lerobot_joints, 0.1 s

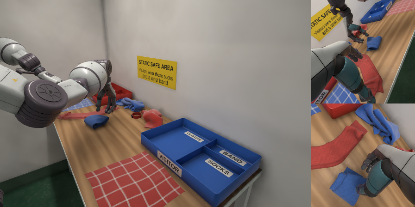R joints 56 13 -58 79 44 -92 27, 657 50 80, -45 -19 -87, 80 35 -49, 51, tips 21 22 153, 30 94 154, 6 94 155. L joints 58 79 -86 131 35 -34 39, 450 253 131, 7 -5 -100, -82 57 -8, 119, tips 21 14 152, 30 -130 153, 6 -130 154. Torso joints 570. Base. Camera 382 -884 477, 54 76 -36, 82 -57 1
{"right_j1.pos": 55.9, "right_j2.pos": 13.1, "right_j3.pos": -57.8, "right_j4.pos": 78.8, "right_j5.pos": 43.5, "right_j6.pos": -92.0, "right_j7.pos": 26.9, "right_grip.pos": 43, "right_thumb_x.pos": 21.0, "right_thumb_y.pos": 22.2, "right_thumb_z.pos": 153.3, "right_index_x.pos": 29.6, "right_index_y.pos": 93.8, "right_index_z.pos": 154.3, "right_middle_x.pos": 5.8, "right_middle_y.pos": 94.1, "right_middle_z.pos": 154.6, "left_j1.pos": 58.4, "left_j2.pos": 79.0, "left_j3.pos": -85.7, "left_j4.pos": 131.4, "left_j5.pos": 35.1, "left_j6.pos": -34.0, "left_j7.pos": 39.5, "left_grip.pos": 100, "left_thumb_x.pos": 21.1, "left_thumb_y.pos": 14.0, "left_thumb_z.pos": 151.8, "left_index_x.pos": 30.1, "left_index_y.pos": -129.7, "left_index_z.pos": 153.5, "left_middle_x.pos": 5.8, "left_middle_y.pos": -130.3, "left_middle_z.pos": 154.4, "t1.pos": 569.6, "forward.pos": 0.0, "left.pos": 0.0, "turn_left.pos": 0.0}

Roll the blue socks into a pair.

{"right_j1.pos": 53.3, "right_j2.pos": 16.5, "right_j3.pos": -57.2, "right_j4.pos": 86.9, "right_j5.pos": 40.0, "right_j6.pos": -89.2, "right_j7.pos": 30.8, "right_grip.pos": 47, "right_thumb_x.pos": 21.1, "right_thumb_y.pos": 19.4, "right_thumb_z.pos": 153.3, "right_index_x.pos": 29.6, "right_index_y.pos": 95.6, "right_index_z.pos": 154.2, "right_middle_x.pos": 5.9, "right_middle_y.pos": 95.9, "right_middle_z.pos": 154.6, "left_j1.pos": 58.4, "left_j2.pos": 79.0, "left_j3.pos": -85.7, "left_j4.pos": 131.5, "left_j5.pos": 35.1, "left_j6.pos": -34.1, "left_j7.pos": 39.5, "left_grip.pos": 100, "left_thumb_x.pos": 21.3, "left_thumb_y.pos": 13.4, "left_thumb_z.pos": 151.5, "left_index_x.pos": 30.1, "left_index_y.pos": -129.6, "left_index_z.pos": 153.5, "left_middle_x.pos": 5.7, "left_middle_y.pos": -129.8, "left_middle_z.pos": 154.8, "t1.pos": 569.5, "forward.pos": -0.1, "left.pos": -0.1, "turn_left.pos": 0.0}
